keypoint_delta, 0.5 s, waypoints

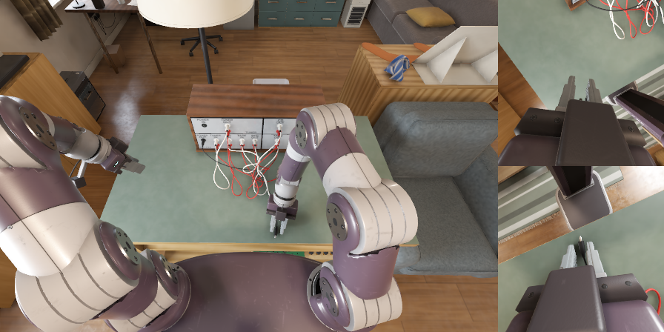R 99 767 255, -9 90 -42, -97 1 24, 23. L -338 556 375, 25 93 29, 76 0 -65, 24. Base. Head 0 55. Camera 791, 0 83 56, 100 0 0

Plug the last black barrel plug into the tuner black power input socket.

R501509499499500501499500501 L499500500501500500501500500 B500500500
